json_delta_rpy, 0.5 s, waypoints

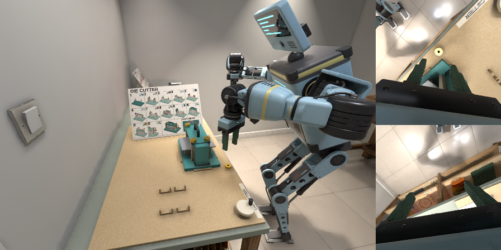R 383 -202 1041, 0 0 -100, 0 100 0, 110. L 451 371 971, 0 0 -100, 67 74 0, 53. Base. Camera 539 996 1359, 12 -89 -43, -99 -12 -3

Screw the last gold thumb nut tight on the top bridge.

{"right": {"position": {"x": 0.1, "y": 0.1, "z": 0.3}}, "left": {"position": {"x": -0.3, "y": 2.2, "z": -105.4}, "rotation": {"roll": -0.1, "pitch": -0.4, "yaw": 1.5}}}
